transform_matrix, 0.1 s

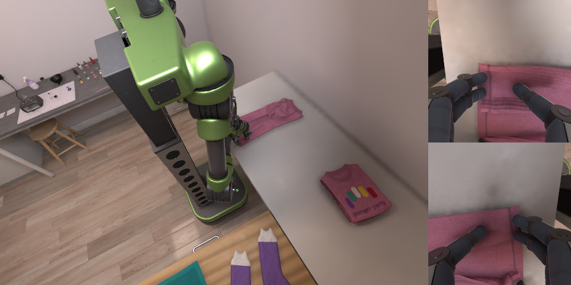R 257 -60 22, 0 0 -100, -100 -1 0, 35, tips 0 -27 146, 12 25 146, -12 25 146. L 253 74 21, 0 0 -100, 100 1 0, 35, tips 0 27 145, 12 -25 146, -12 -25 146. Base. Camera -40 -626 1009, 12 54 -83, 89 -43 -15
right matrix: 0.010 -1.000 0.001 0.257 -1.000 -0.010 0.000 -0.060 0.000 -0.001 -1.000 0.022; gripper: 0.035; thumb: 0.000 -0.027 0.146; index: 0.012 0.025 0.146; middle: -0.012 0.025 0.146
left matrix: -0.007 1.000 -0.001 0.253 1.000 0.007 0.000 0.074 0.000 -0.001 -1.000 0.021; gripper: 0.035; thumb: 0.000 0.027 0.145; index: 0.012 -0.025 0.146; middle: -0.012 -0.025 0.146
base: 0.000 0.000 0.000

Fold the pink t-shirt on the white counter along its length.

right matrix: 0.010 -1.000 0.001 0.257 -1.000 -0.010 -0.001 -0.060 0.001 -0.001 -1.000 0.019; gripper: 0.038; thumb: 0.000 -0.028 0.146; index: 0.012 0.027 0.147; middle: -0.012 0.027 0.147
left matrix: -0.007 1.000 -0.001 0.253 1.000 0.007 0.000 0.074 0.000 -0.001 -1.000 0.018; gripper: 0.038; thumb: 0.000 0.028 0.146; index: 0.012 -0.027 0.147; middle: -0.012 -0.027 0.147
